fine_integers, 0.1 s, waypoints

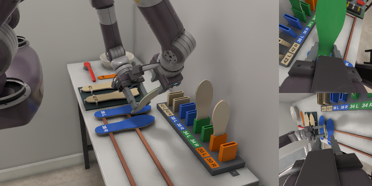R 487 -89 234, 9 66 -75, 19 -75 -64, 34. L 472 29 107, 20 -74 -64, -97 -26 0, 46. Base. Camera 169 -790 598, 30 84 -46, 94 -34 0
48748,-8917,23430,-24133,-1913,-1978,3377,47183,2883,10653,19498,-14947,9110,4568,0,0,0

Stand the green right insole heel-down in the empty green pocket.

48751,-7393,22009,-24168,-1899,-2034,3377,47182,2876,10638,19536,-14961,9107,4159,18,16,1
